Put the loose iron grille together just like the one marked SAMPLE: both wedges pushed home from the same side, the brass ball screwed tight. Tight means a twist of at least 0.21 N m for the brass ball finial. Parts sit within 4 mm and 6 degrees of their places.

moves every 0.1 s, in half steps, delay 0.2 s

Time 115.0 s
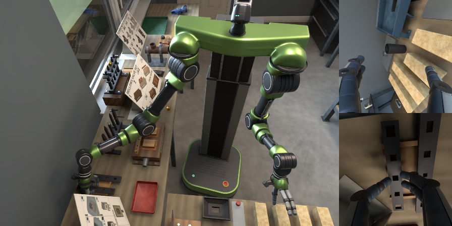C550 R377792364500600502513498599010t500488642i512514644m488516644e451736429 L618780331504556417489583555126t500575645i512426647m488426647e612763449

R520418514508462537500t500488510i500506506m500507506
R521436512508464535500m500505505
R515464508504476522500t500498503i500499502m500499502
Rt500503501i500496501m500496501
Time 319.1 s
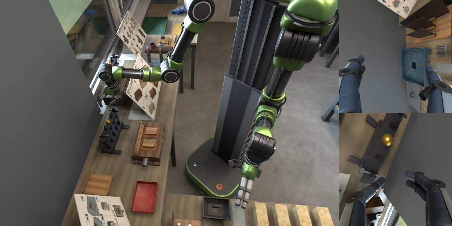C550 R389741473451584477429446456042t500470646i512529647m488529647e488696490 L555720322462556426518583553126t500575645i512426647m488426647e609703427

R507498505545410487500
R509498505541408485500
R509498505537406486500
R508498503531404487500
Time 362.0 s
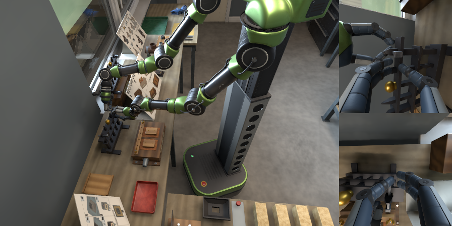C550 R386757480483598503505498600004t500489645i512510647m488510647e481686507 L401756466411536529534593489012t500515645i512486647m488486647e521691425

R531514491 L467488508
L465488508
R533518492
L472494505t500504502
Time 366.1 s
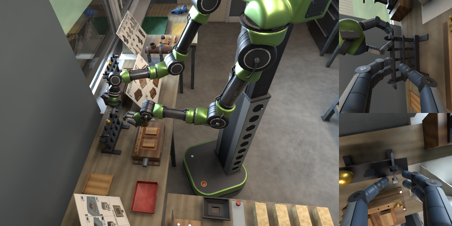C550 R402755473489598516522487597028t500477645i512522646m488522647e496695504 L424747447421547540542588479012t500515646i512486647m488486647e546702412

hold
Rt500498501
hold
Rt500497502 L500500500
hold
L500500502
Rt500496501
Rt500496501
hold
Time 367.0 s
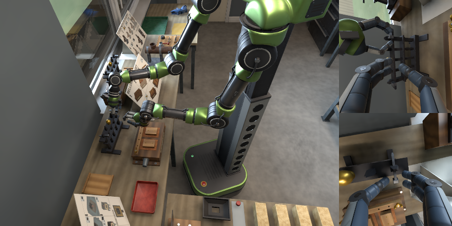C550 R402755473488598516522487597027t500478645i512522646m488522647e496695504 L424747447421547540542588479012t500515646i512486647m488486647e546702413

Rt500495501
hold
hold
Rt500495502
hold
hold
hold
hold
Rt500494501
hold
hold
Rt500494502
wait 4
Rt500494502
hold
hold
Rt500493501
hold
hold
hold
Rt500493502
hold
hold
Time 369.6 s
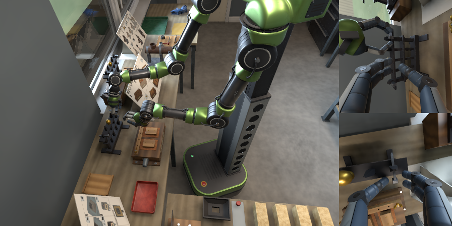C550 R402755474488598516522487597028t500477645i512522646m488522647e496695504 L424747447421547540542588479012t500515646i512486647m488486647e546702413

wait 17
Rt500493503
hold
hold
hold
hold
hold
Rt500492501
hold
hold
hold
hold
hold
hold
hold
hold
hold
hold
hold
hold
hold
hold
hold
hold
Rt500492501
hold
hold
hold
hold
Rt500493502
hold
Rt500494502
hold
hold
hold
hold
hold
Rt500494502
hold
hold
hold
hold
hold
hold
Rt500494502
hold
hold
hold
hold
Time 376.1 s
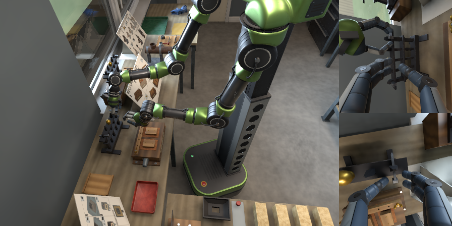C550 R402755473488598516522487597028t500477646i512522646m488522647e496695504 L424747447421547540542588479012t500515646i512486647m488486647e546702413

hold
R504510500t500503501i500496500m500495500
R504512500t500505500
R504512500t500506500i500496500m500495500
Rt500506500i500496500m500495500
Rt500505500i500496500m500495500
Rt500504500i500496500m500495500
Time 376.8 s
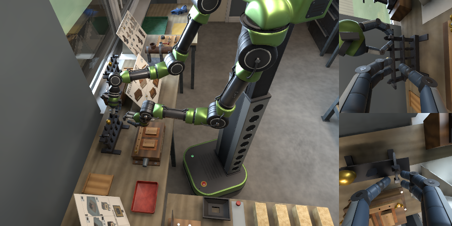C550 R402755472488598516522487597019t500482645i512518646m488517647e496695504 L424747446421547540542588479012t500515646i512486647m488486647e546702413

Rt500504500i500496500m500495500
Rt500505500i500496500m500495500
Rt500499500i500496500m500495500
Rt500499500i500496500m500495500
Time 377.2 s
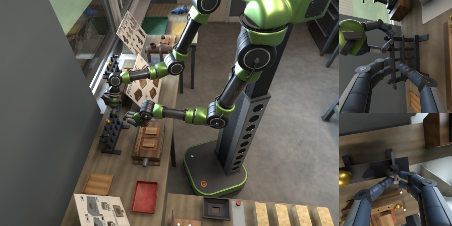C550 R402757473489598516522486597010t500486646i512514646m488512647e496695504 L424747447421547540542588479012t500515646i512486647m488486647e546702413

Ri500496500m500495500
Ri500496501m500495500
R504500502500498500500i500495500
R506502503500494500500i500495500
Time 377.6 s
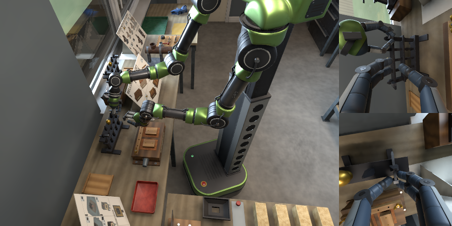C550 R402757473489598517522486597007t500485646i512512647m488507647e496695504 L424747447421547540542588479012t500515646i512486647m488486647e546702413

R507502505500490500500i500494499
R507502505500490498500t500508497i500495498m500494497
R507502507500490498500t500521490i500486493m500485492
R507502507500492500500t500532481i500478487m500477486
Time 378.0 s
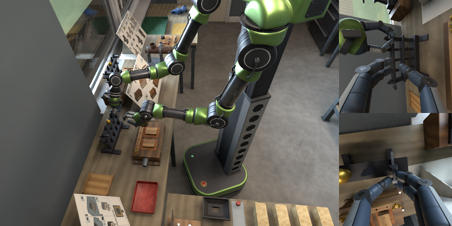C550 R403756474488598516518486597005t500484646i512508647m488504647e496695504 L424747447421547540542588479012t500515646i512486647m488486647e546702413

R507502507500494500500t500533480i500475486m500479487
Rm500487491
Rm500489493
hold
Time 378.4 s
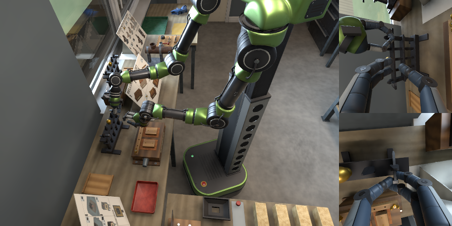C550 R403757474487598516514486598000t500487645i512507646m488491640e497695504 L424747446421547540542588479012t500515646i512486647m488486647e546702412

hold
R504500502500502500500t500524487i500481490m500492494 L509496489500496500500
R502500498500504500500t500509496i500493497m500497498 L519490470500490500500
R502500498500504498500t500499500i500501500m500501500 L536482442502480498500
Rt500498500i500502500m500502500 L551476416502472496500
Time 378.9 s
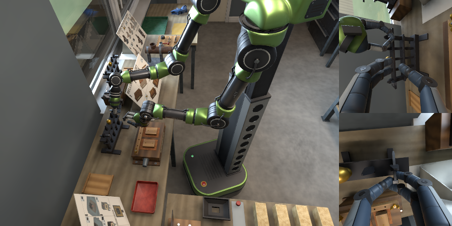C550 R403757474487598516515486598000t500487645i512507646m488491640e497695504 L425747445421547539542588480012t500515646i512486647m488486647e546702412

Rt500497500i500504500m500503500 L561472397503466494500
R502500500500500500500t500497499i500505500m500505500 L566470386503464494500
Rt500492500i500511501m500519504 L567468382502462496500
R502498500t500491500i500512501m500522505 L569466382502462496500
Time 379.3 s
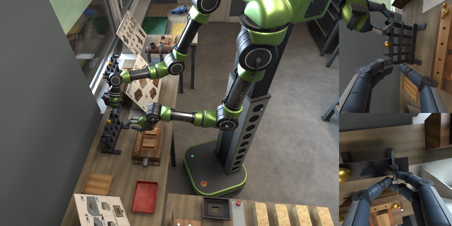C550 R403757474489598516517486598001t500483645i512509645m488493640e496695504 L433743430417549526548587488012t500515646i512486647m488486647e556703410

R502494500t500496501i500512502m500520505 L570466384502460496500
R502488500t500502501i500507501m500512503 L570466384502460496500
R502474500i500500501 L570466384502460496500
R502460500t500503500i500497500m500503501 L570464384502460496500
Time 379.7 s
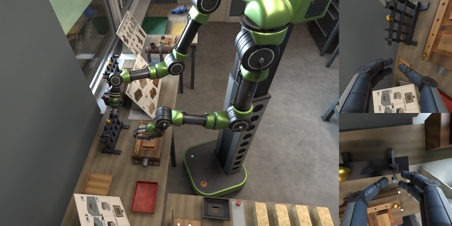C550 R403757474489598516517486598025t500476645i512521646m488514645e496695504 L445737409415552507552586501012t500515646i512486647m488486647e569704409

R502446498500500502500 L570464386502460496500
R497436490 L572464385502460498500
R482438468499498508500m500501500 L572464385502460498500
R467448441498496516500 L572464385502460500500
